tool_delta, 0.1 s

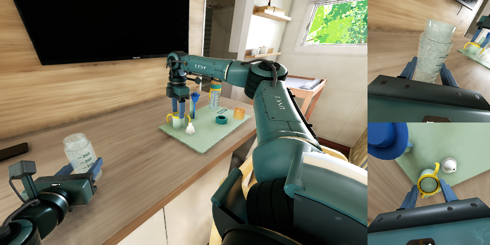R -24 263 569, -1 100 0, 48 0 -88, 55. L -266 288 292, -12 17 98, 99 1 12, 55. Base. Head -49 29. Camera 336, 0 48 88, 100 0 0

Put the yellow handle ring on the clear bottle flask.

R500500491500500497495 L508499498500500500486
